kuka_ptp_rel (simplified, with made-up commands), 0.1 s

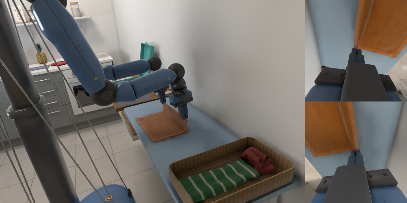R joints -9 11 86 -1 -90 -84, 526 -145 83, 12 0 -99, 99 5 12, 5. L joints -18 11 85 -3 -90 -69, 514 85 81, 12 1 -99, -99 -5 -12, 5. Torso joints 807. Base. Camera 145 -899 540, 27 88 -40, 93 -34 -11

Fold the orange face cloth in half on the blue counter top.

R: PTP_REL {A1 -0.55, A2 -4.67, A3 6.05, A4 -0.37, A5 1.25, A6 0.33}
R: GRIP(6.3)
L: PTP_REL {A1 -1.48, A2 -4.40, A3 5.93, A4 -1.02, A5 0.77, A6 1.27}
L: GRIP(6.8)
